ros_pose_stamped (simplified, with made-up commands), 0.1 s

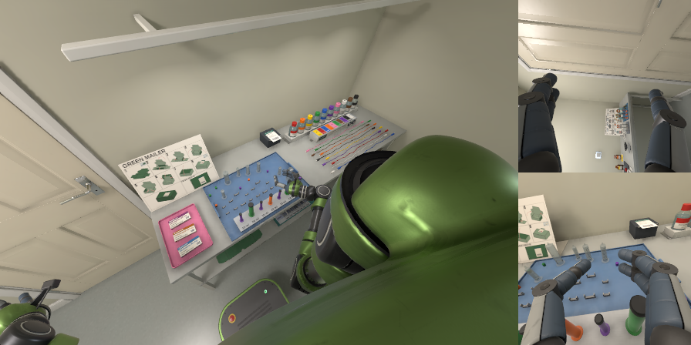R 495 -437 179, 97 -3 -23, -5 -100 -5, 39, tips 0 -29 146, 12 27 147, -12 27 147. L 467 483 388, 83 56 0, 0 0 -100, 126, tips 0 75 145, 12 -74 147, -12 -74 147. Base. Head -33 52. Camera 95 -42 899, 52 -34 -78, -55 -84 0
right_pose: {position: {x: 0.4946, y: -0.4371, z: 0.1788}, orientation: {x: -0.783, y: 0.033, z: -0.621, w: 0.004}}
right_gripper: {position: 0.0388}
right_thumb: {thumb_x: 0.0000, thumb_y: -0.0285, thumb_z: 0.1455}
right_index: {index_x: 0.0115, index_y: 0.0273, index_z: 0.1469}
right_middle: {middle_x: -0.0115, middle_y: 0.0274, middle_z: 0.1469}
left_pose: {position: {x: 0.4669, y: 0.4826, z: 0.3882}, orientation: {x: -0.625, y: 0.332, z: -0.332, w: 0.624}}
left_gripper: {position: 0.1261}
left_thumb: {thumb_x: 0.0000, thumb_y: 0.0752, thumb_z: 0.1454}
left_index: {index_x: 0.0115, index_y: -0.0741, index_z: 0.1465}
left_middle: {middle_x: -0.0115, middle_y: -0.0741, middle_z: 0.1465}
base: {forward: 0.0000, left: 0.0000, turn_left: 0.000}
head: {pan: -0.579, tilt: 0.901}

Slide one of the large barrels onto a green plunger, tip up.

right_pose: {position: {x: 0.5408, y: -0.4553, z: 0.1728}, orientation: {x: -0.834, y: 0.086, z: -0.545, w: -0.006}}
right_thumb: {thumb_x: 0.0000, thumb_y: -0.0289, thumb_z: 0.1456}
right_index: {index_x: 0.0115, index_y: 0.0275, index_z: 0.1468}
right_middle: {middle_x: -0.0115, middle_y: 0.0282, middle_z: 0.1468}
left_pose: {position: {x: 0.4673, y: 0.4823, z: 0.3882}, orientation: {x: -0.625, y: 0.332, z: -0.332, w: 0.624}}
base: {forward: 0.0001, left: -0.0001, turn_left: 0.000}
